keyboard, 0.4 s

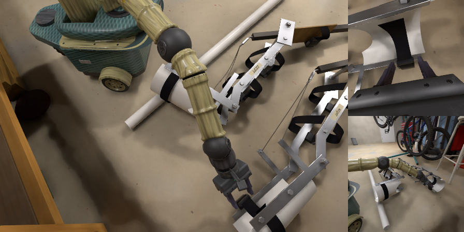R 142 773 69, 37 74 -56, -79 -6 -61, 60. Camera 871, -10 89 44, 99 11 0

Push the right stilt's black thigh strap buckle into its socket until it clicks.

> a17 r37 w23 z46
